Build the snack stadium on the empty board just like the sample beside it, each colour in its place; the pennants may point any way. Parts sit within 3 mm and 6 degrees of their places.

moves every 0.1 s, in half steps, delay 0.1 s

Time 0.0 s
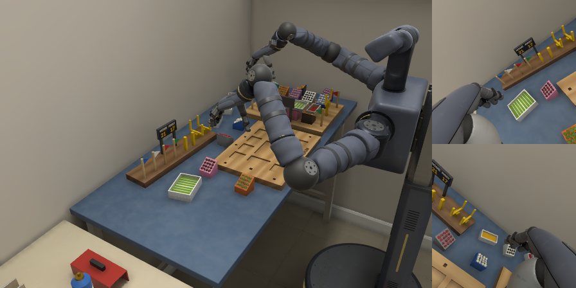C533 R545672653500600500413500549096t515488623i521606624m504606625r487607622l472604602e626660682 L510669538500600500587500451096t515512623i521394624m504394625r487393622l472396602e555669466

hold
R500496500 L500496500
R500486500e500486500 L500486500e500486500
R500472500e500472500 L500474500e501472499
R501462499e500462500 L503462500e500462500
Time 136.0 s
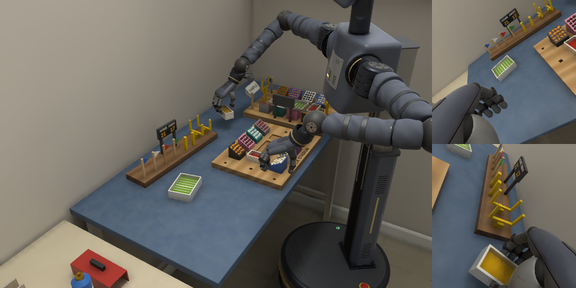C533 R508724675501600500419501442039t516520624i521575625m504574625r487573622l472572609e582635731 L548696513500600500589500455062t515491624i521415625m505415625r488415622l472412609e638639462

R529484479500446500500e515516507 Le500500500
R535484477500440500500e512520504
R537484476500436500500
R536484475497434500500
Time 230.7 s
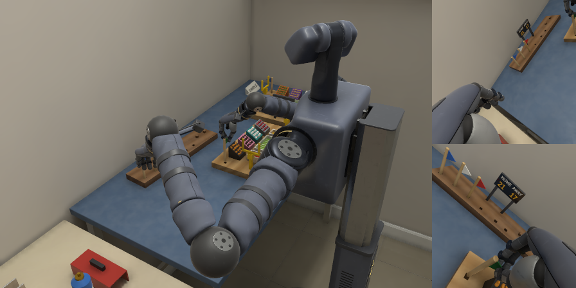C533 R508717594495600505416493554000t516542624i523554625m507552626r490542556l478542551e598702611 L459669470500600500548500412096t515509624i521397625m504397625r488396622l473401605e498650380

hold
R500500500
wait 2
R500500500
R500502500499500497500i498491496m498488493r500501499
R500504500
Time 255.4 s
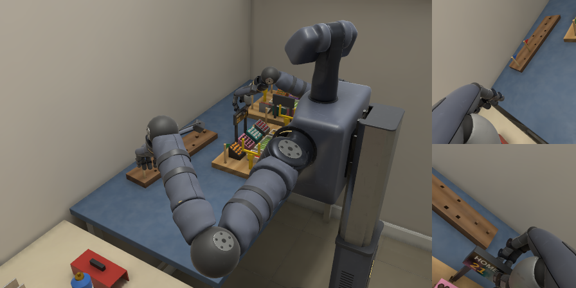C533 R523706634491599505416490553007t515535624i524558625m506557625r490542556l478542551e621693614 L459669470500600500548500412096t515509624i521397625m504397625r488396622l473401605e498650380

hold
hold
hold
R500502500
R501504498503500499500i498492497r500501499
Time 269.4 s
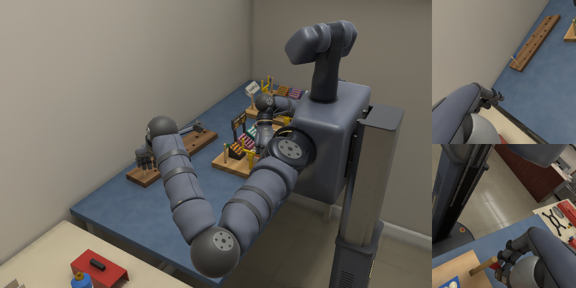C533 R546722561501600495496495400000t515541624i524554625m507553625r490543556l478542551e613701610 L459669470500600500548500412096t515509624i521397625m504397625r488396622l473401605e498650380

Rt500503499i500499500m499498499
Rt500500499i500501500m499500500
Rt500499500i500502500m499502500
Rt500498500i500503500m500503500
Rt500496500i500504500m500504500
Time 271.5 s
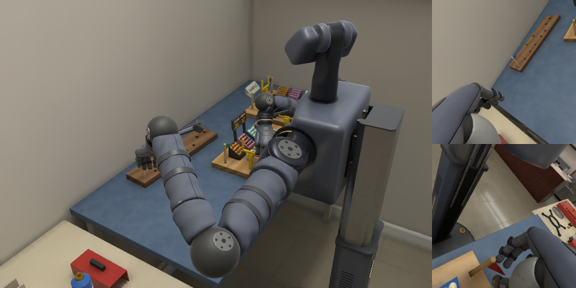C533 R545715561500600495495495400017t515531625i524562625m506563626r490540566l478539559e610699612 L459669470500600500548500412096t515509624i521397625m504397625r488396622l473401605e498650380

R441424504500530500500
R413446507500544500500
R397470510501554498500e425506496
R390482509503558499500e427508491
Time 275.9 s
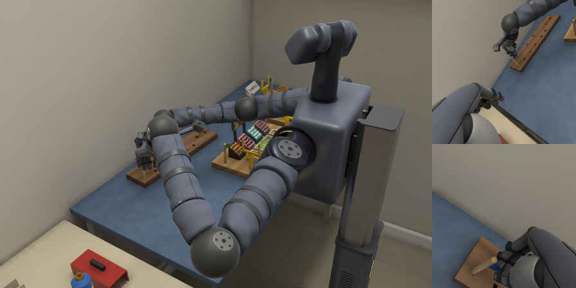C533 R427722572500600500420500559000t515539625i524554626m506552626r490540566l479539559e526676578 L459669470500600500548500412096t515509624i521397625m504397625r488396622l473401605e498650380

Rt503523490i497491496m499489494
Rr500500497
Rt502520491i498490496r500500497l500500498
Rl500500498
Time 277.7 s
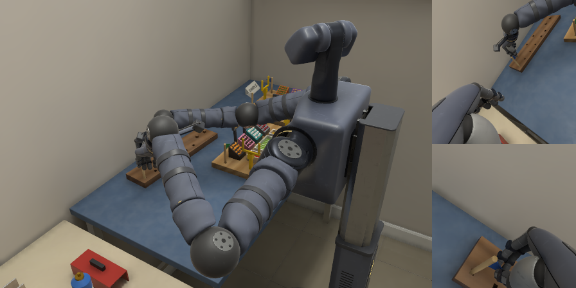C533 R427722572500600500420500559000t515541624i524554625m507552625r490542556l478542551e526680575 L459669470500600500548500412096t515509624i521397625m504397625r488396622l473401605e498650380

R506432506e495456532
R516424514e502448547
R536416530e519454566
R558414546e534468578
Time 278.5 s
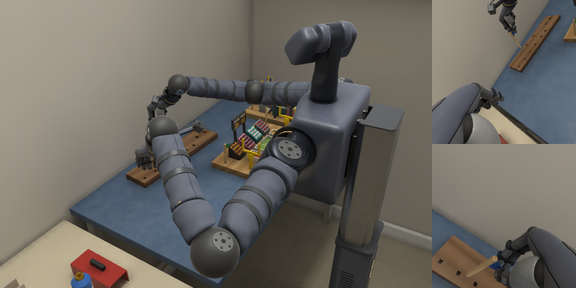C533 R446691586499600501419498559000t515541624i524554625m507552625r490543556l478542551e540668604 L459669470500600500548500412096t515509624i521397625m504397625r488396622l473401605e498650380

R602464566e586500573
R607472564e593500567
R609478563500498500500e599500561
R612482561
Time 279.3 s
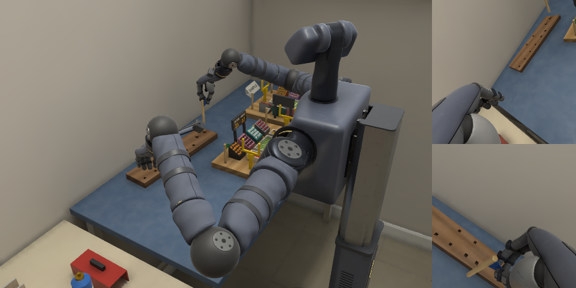C533 R493680613497600501418497557000t515541624i524554625m507552625r490543555l478542551e586668627 L459669470500600500548500412096t515509624i521397625m504397625r488396622l473401605e498650380

R618498549502498501500
R617502546
R619506543
R618506538
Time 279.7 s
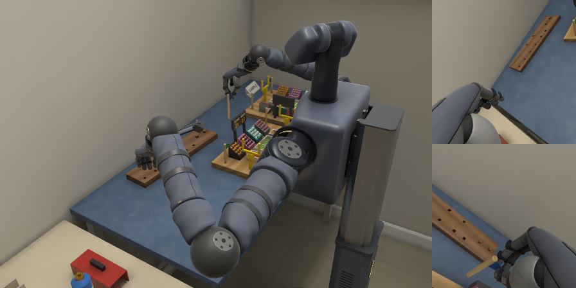C533 R519680623496600502417495556000t515541624i524554625m507552625r490543555l478542551e619660627 L459669470500600500548500412096t515509624i521397625m504397625r488396622l473401605e498650380

R617508536500498500500
R617512536e648366413
R618516534
R618518532501500503500
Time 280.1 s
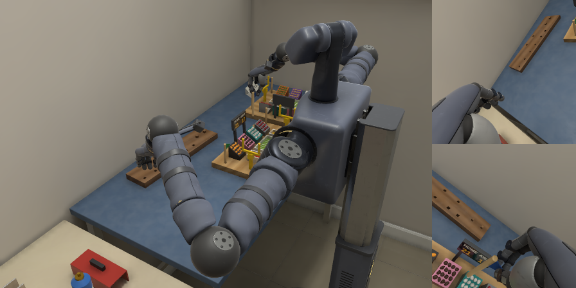C533 R545683631496600502417495555000t515541624i524554625m507552625r490543555l478542551e651634609 L459669470500600500548500412096t515509624i521397625m504397625r488396622l473401605e498650380

R619524530
R621526531
R620532528500498500500e553482413
R616540525e549508424
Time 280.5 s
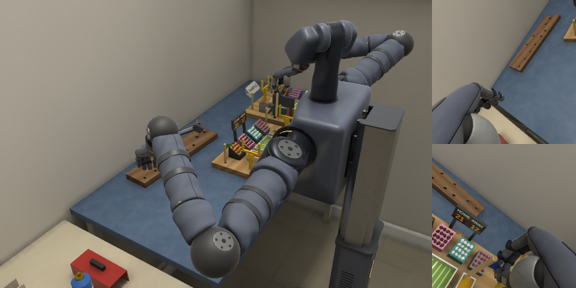C533 R574690638495600503416494554000t515541624i524554625m507552625r490543555l478542551e665622587 L459669470500600500548500412096t515509624i521397625m504397625r488396622l473401605e498650380

R613550522e542526436
R608560520502498501500
R591568513e524536464
R569574510e516530480
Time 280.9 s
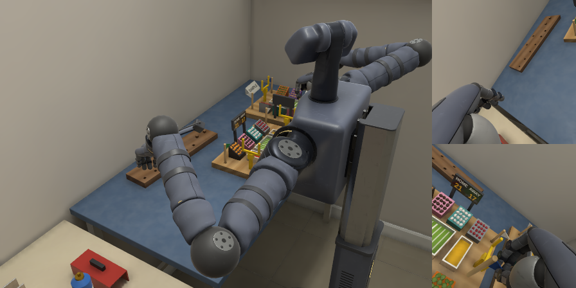C533 R597702642493600504416492554000t515541624i524554625m507552625r490543555l478542551e673630575 L459669470500600500548500412096t515509624i521397625m504397625r488396622l473401605e498650380

R545568505e508530496
R522558504e501524509
R508534501e499512508
R502512501e498500506
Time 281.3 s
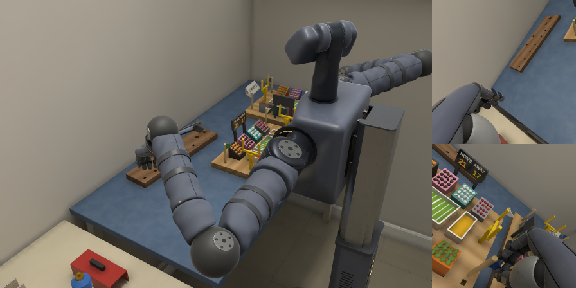C533 R603714643494600503416493554000t515541624i524554625m507552625r490543555l478542551e674635575 L459669470500600500548500412096t515509624i521397625m504397625r488396622l473401605e498650380

R500500500t503520492m498488494
hold
hold
hold
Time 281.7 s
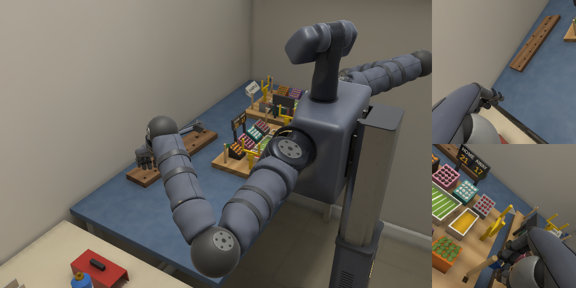C533 R604715643494600504416493553000t516541624i524554625m508551626r490543555l478542551e674634575 L459669470500600500548500412096t515509624i521397625m504397625r488396622l473401605e498650380

R503504499498500499500
R505508498499500497500
R505510498499500497500
R505510498497500497500
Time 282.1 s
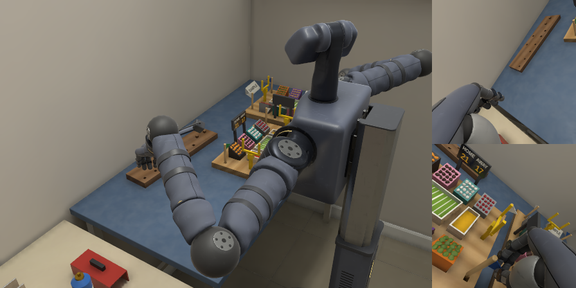C533 R604716642495600503416495554000t516541624i524554625m508551626r490543555l478542551e674634576 L459669470500600500548500412096t515509624i521397625m504397625r488396622l473401605e498650380

hold
hold
R500500500t502521491i498493497m497488492
hold
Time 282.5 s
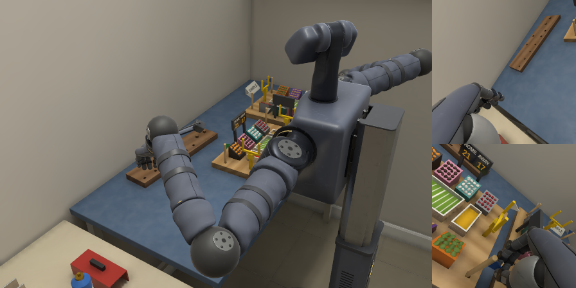C533 R605717642496600502416496554000t516541624i524554625m508551626r490543555l478542551e674634576 L459669470500600500548500412096t515509624i521397625m504397625r488396622l473401605e498650380

hold
R500500500506500502500
R500500500509500503500
hold
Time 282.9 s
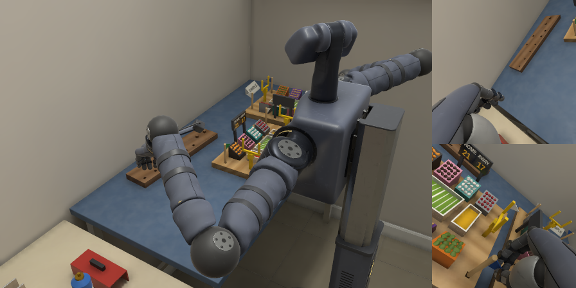C533 R605717642495600504416494553000t516541624i524554625m508551625r490543555l478542551e674635575 L459669470500600500548500412096t515509624i521397625m504397625r488396622l473401605e498650380

R500500500
hold
hold
hold
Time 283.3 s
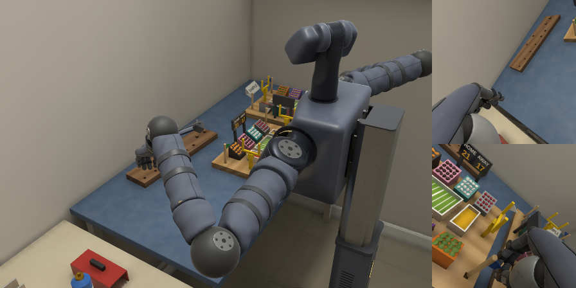C533 R605717643495600506416492553000t516541624i524554625m508551625r490543555l478542551e674635575 L459669470500600500548500412096t515509624i521397625m504397625r488396622l473401605e498650380

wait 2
R503502499496500501500
R502506501493500502500
R502508501
R500508500
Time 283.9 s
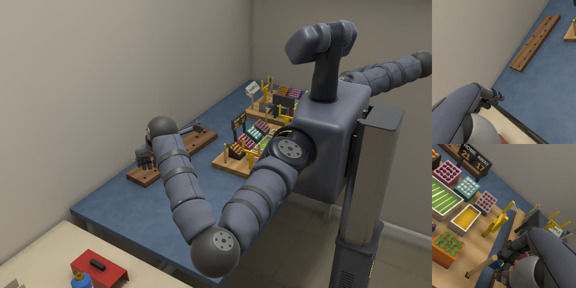C533 R605718642494600503416493554000t516541624i524554625m508551625r490543555l478542551e674636575 L459669470500600500548500412096t515509624i521397625m504397625r488396622l473401605e498650380

R500508500
R500510500
R500510500
R500512500
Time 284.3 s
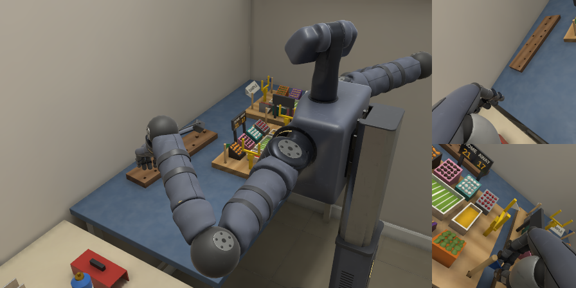C533 R605720642494600503416493554000t516541624i524554625m508551625r490543555l478542551e674637576 L459669470500600500548500412096t515509624i521397625m504397625r488396622l473401605e498650380

R502512501
R502510501
R500506500
hold
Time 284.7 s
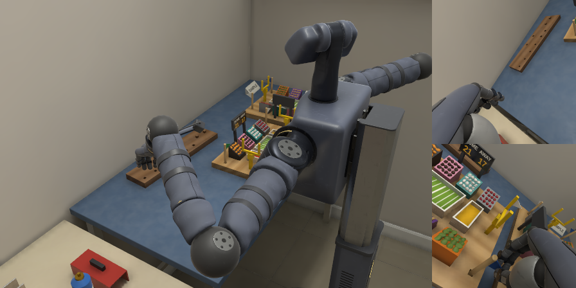C533 R605722643494600503416493554000t516541624i524554625m508551625r490543555l478542551e674638577 L459669470500600500548500412096t515509624i521397625m504397625r488396622l473401605e498650380

hold
hold
Rt501516493i499495498m497491495
Rt500513495i499496498m497493496
Rt500509497i499497499m499495498
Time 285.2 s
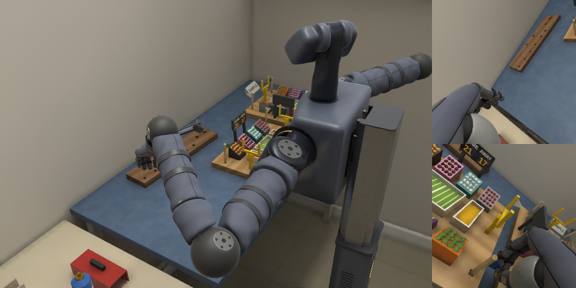C533 R605722643494600503416493554000t516541624i524555625m506551625r490543555l478542551e674638577 L459669470500600500548500412096t515509624i521397625m504397625r488396622l473401605e498650380

Rt500503499i500499500m501498499
Rt501499500i500501500m502500500
Rt500498500i500502500m501502500
Rt500497500i500503500m501503500
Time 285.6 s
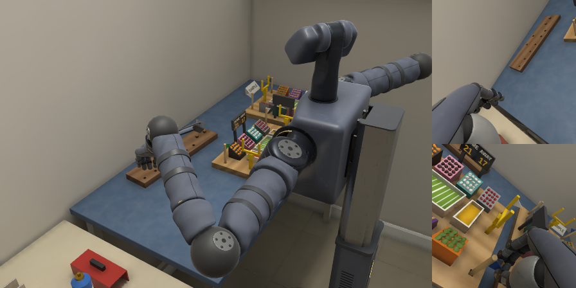C533 R605722643494600503416493554001t516539624i524556625m508553626r490543555l478542551e674638577 L459669470500600500548500412096t515509624i521397625m504397625r488396622l473401605e498650380

Rt500496500i500504500m501504499
Rt500493500i500506500m500509500r500499504l500498504
Rt499494500m499508500l500499503
Rr500498507l501498506
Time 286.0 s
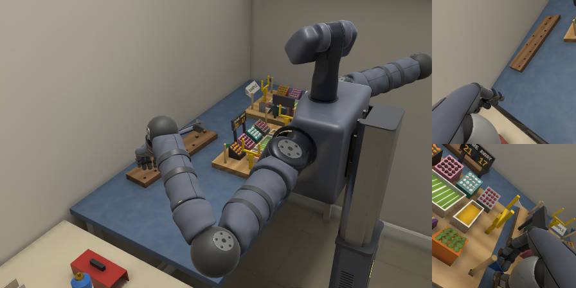C533 R605722643494600503416493554011t516534624i524561625m508559625r490542557l478541552e674638577 L459669470500600500548500412096t515509624i521397625m504397625r488396622l473401605e498650380

Rm499502500r500499503l500499503
Rm499501500l500500503
Ri499500500r500500502l500500502
hold
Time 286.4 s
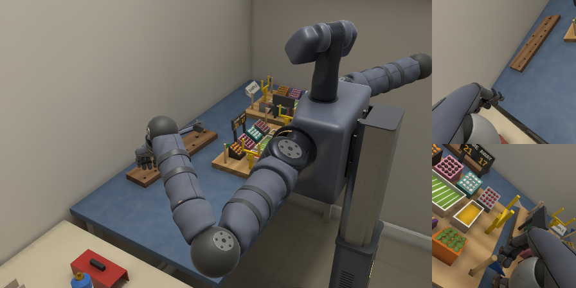C533 R605722643494600503416493554017t515531624i524563625m507563625r490541563l478540557e674638577 L459669470500600500548500412096t515509624i521397625m504397625r488396622l473401605e498650380

Rl500500502
Rr500500502l500500501
R500494500
R500466500r500500502l501499501
R501434503t500495500i500504500m500504500
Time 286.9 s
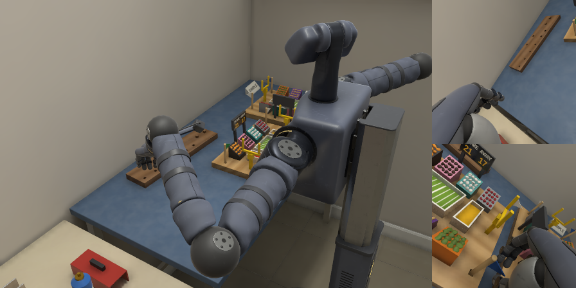C533 R605719643494600503416493553017t515531624i523563625m506563625r490541565l478539559e674637576 L459669470500600500548500412096t515509624i521397625m504397625r488396622l473401605e498650380

R502406513t500490500i500510500m500510500
R503392529
R505390546
R504396561
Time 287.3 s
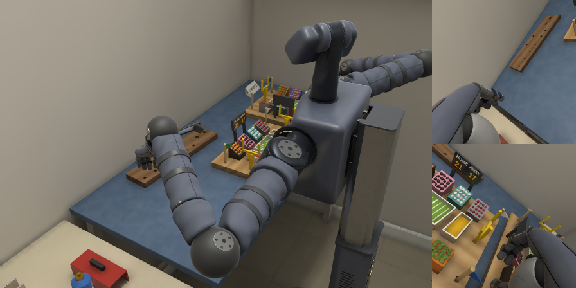C533 R606700647494600503416493554035t515522624i523572625m507572625r490541566l479539560e674633573 L459669470500600500548500412096t515509624i521397625m504397625r488396622l473401605e498650380

R504410567
R504430565
R505460557
R503486544
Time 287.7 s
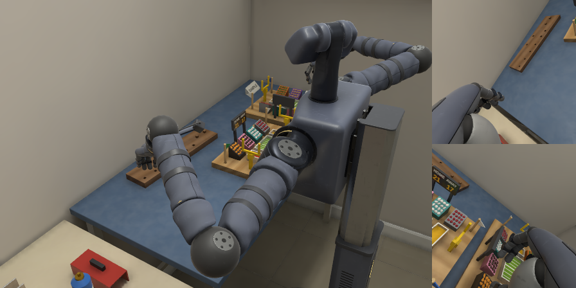C533 R607682661494600503416494554037t515521624i523573625m507573625r490541566l479539560e671633582 L459669470500600500548500412096t515509624i521397625m504397625r488396622l473401605e498650380

R502498524
hold
hold
hold
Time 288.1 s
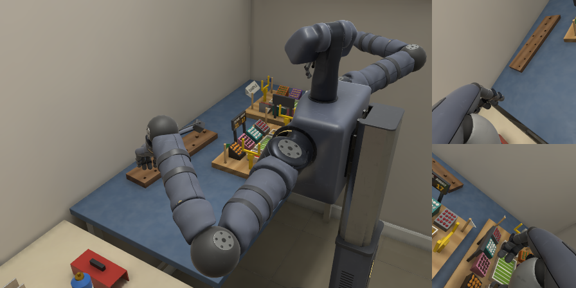C533 R607681666494600503416494554037t515521624i523573625m507573625r490541566l479539560e670633584 L459669470500600500548500412096t515509624i521397625m504397625r488396622l473401605e498650380

hold
R476486491t500505500i500496500m500496500
R449472482m500495500
R421476472502500501500i500496500m500495500
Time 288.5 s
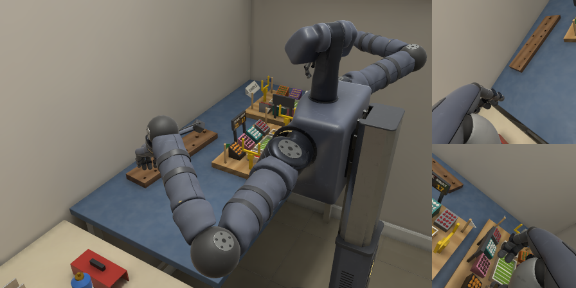C533 R604679664494600503416493554033t515523624i523571625m507571625r490541566l479539560e669631585 L459669470500600500548500412096t515509624i521397625m504397625r488396622l473401605e498650380

R400488464t500503500i500499500m500499500
R391500461t500505499i500498500m500498499r500500498l500500498
R389510460501500503500t500501500i500499500m500499500r499500500l500501500
R389516460t500504499i500497499m500497499r500500498l500501498
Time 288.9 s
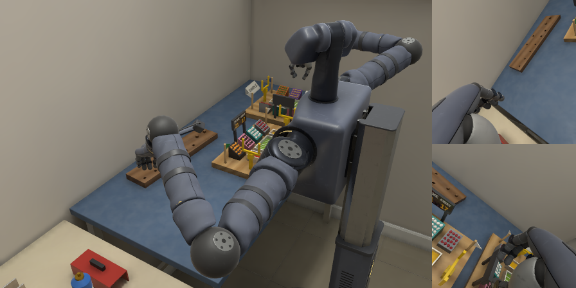C533 R582677656494600504416493554025t515528624i523568625m506568625r490541565l479539559e664627591 L459669470500600500548500412096t515509624i521397625m504397625r488396622l473401605e498650380

R389518460t500498500i500499500m500500501r500500501l500500501
R391522461501500503500
R391526461t500497501
R391530461
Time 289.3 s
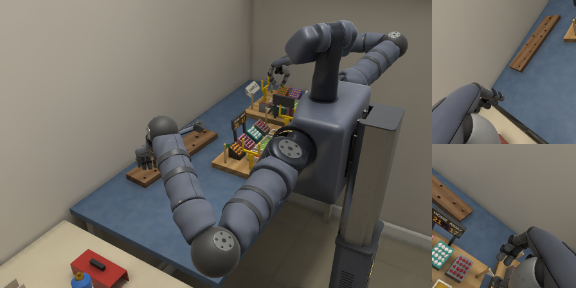C533 R558682648493600505416491553025t515527624i523567625m507567626r490540565l479539559e654628605 L459669470500600500548500412096t515509624i521397625m504397625r488396622l473401605e498650380

R395536462501502503500
R396542463
R400546464501500503500
R413552469501500503500
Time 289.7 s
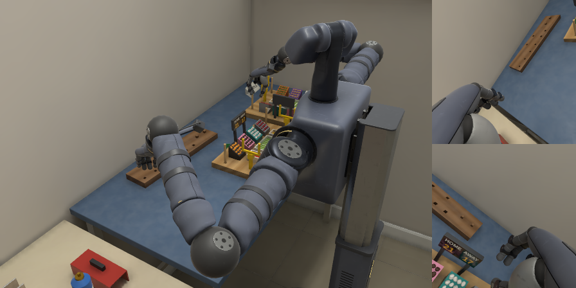C533 R534690639492600505416490553026t515526625i523567625m506567626r490540566l479539560e637648620 L459669470500600500548500412096t515509624i521397625m504397625r488396622l473401605e498650380

R430554475
R456554482
R476548489
R491528495
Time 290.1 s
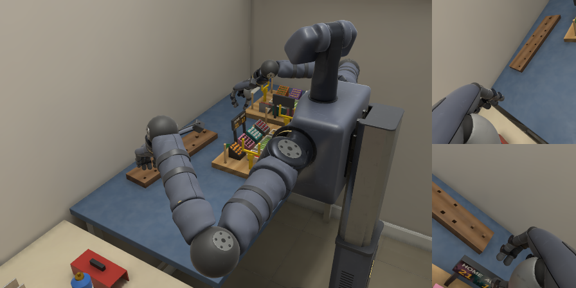C533 R520703634491599506416489554026t515526625i523567625m506567626r490540566l479539560e626661624 L459669470500600500548500412096t515509624i521397625m504397625r488396622l473401605e498650380

hold
R502500501
hold
R501502503
R501512504502500501500
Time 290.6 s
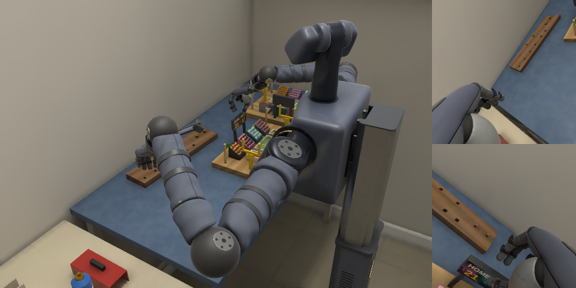C533 R520704634491599506416489553026t515526625i523567625m506567626r490540566l479539560e626662624 L459669470500600500548500412096t515509624i521397625m504397625r488396622l473401605e498650380

R502524507
R501530504
R502528501499500502500
R501524498
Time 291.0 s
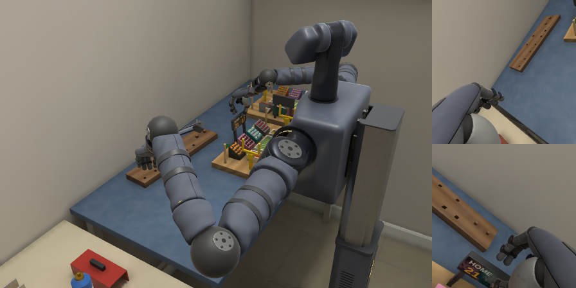C533 R520710635490599506416488553026t515526625i523567625m506567626r490540566l479539560e627663624 L459669470500600500548500412096t515509624i521397625m504397625r488396622l473401605e498650380

R500516500
R500510500
hold
hold
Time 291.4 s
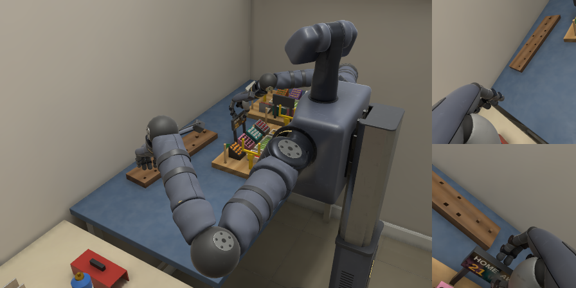C533 R520713635490599506416488553026t515526625i523567625m506567626r490540566l479539560e627663623 L459669470500600500548500412096t515509624i521397625m504397625r488396622l473401605e498650380

R500498500t500506500i500496500m500495500
Rm500494500
Rt500506500i500495500m500494500
Rt500505499i500495500m500494499
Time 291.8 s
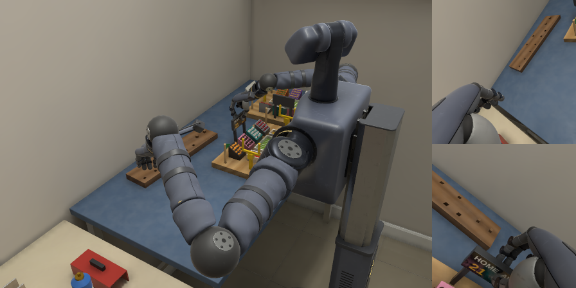C533 R520713635490599506416488553015t515532625i523562625m506561626r490540566l479539560e627663623 L459669470500600500548500412096t515509624i521397625m504397625r488396622l473401605e498650380

Rt500505500i500495500m500494500
Rt500505500i500495500m500494500
Rt500499500i500495500m500499500
Rt500503499i500499500m500498499
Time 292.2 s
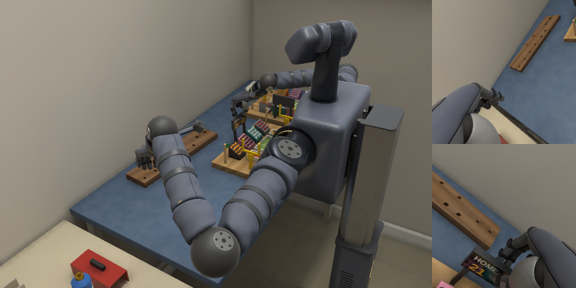C533 R520712635490599506416488553010t515533625i524558626m507558626r490540566l479539560e627663623 L459669470500600500548500412096t515509624i521397625m504397625r488396622l473401605e498650380

Rt501509497i500498499m499495498r500500499l500500499
Rt501516495i499496498m499493497r500500497l501500497
Rt502518494i499493497m499491496
Rr500500497
Rr500500497l501500497
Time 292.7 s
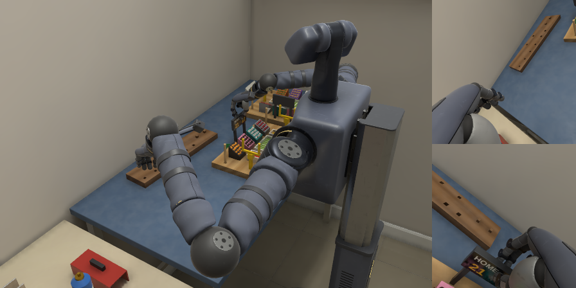C533 R520713635490599506416488553007t515535624i524558625m506557626r490540562l479539557e627663623 L459669470500600500548500412096t515509624i521397625m504397625r488396622l473401605e498650380

hold
Rr500500497
Rr500500497l500500498
hold
hold
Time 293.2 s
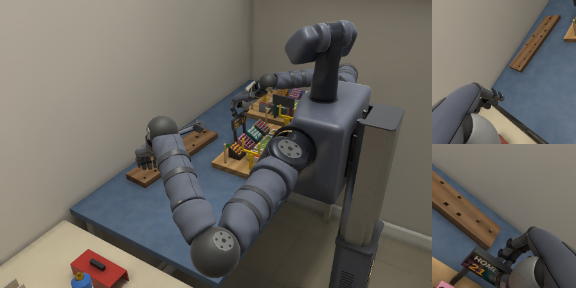C533 R520713635490599506416488553007t515535624i524558625m506557626r491540559l479539553e627663623 L459669470500600500548500412096t515509624i521397625m504397625r488396622l473401605e498650380

R503500499501500503500r499501498l500501499
R506500496503500503500
R508500495503500503500
R506500496502500505500r500501499l500501499
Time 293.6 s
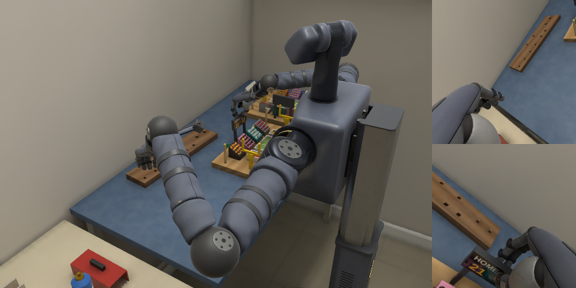C533 R521713635488599508416486553007t515535624i524558625m506557626r490541557l479540552e628662623 L459669470500600500548500412096t515509624i521397625m504397625r488396622l473401605e498650380

R506500496504500506500
R506500496502500505500
R503500497501500503500r500502499l500501499
hold
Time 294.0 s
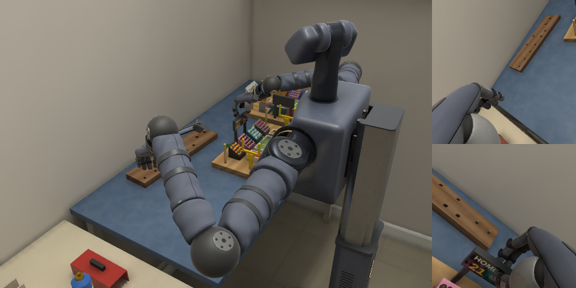C533 R522713634485598509417482553007t515535624i524558625m506557626r490542557l478541551e630660623 L459669470500600500548500412096t515509624i521397625m504397625r488396622l473401605e498650380

R500500500
hold
Rt501515495m500492496
Rt501512496i498495498m500493497
Rt501511497m500494497
Rt501509498i499496499m499495498
Rt500507498i500497499m500496498
Rt500503499i500499499m500499499
Rt500499500i500501500m500501500
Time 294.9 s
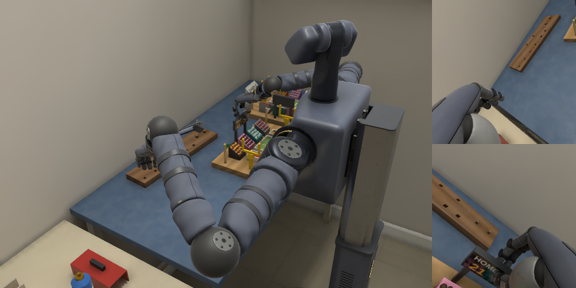C533 R522713634485598510417482553009t515534625i524558625m507558626r490543556l478542551e630660623 L459669470500600500548500412096t515509624i521397625m504397625r488396622l473401605e498650380

Rt500498500i500502500m500502500
Rt500497500i500503500m500503500
Rt500497500i500503500m500503500
Ri500502500m500504500r500499501l500500501
Rt500499500r500498504l500498504
